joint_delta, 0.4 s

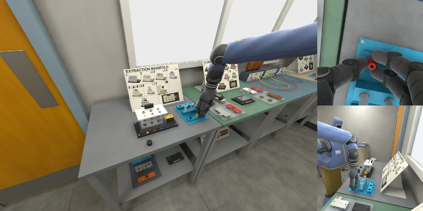R joints 132 45 -131 114 -70 22 32, 696 -317 936, -1 0 -100, -51 86 1, 5, tips 0 -15 177, 15 13 178, -15 12 178. Torso joints 542. Base. Head -1 34. Camera 144 -8 1376, 82 -2 -57, -2 -100 0

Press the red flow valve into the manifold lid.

R520497514495478526495495t500511495i500494498m500494498 B500500500 E500500
